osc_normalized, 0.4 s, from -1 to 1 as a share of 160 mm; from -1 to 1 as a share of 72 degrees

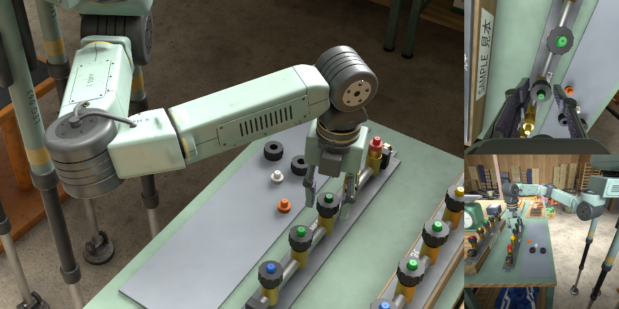R 671 -15 93, 0 0 -100, -95 -31 0, 44. Camera 985 -719 916, -42 59 -69, 82 58 0

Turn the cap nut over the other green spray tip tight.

[0.000, 0.001, -0.002, 0.001, -0.001, 0.658, 0.26]
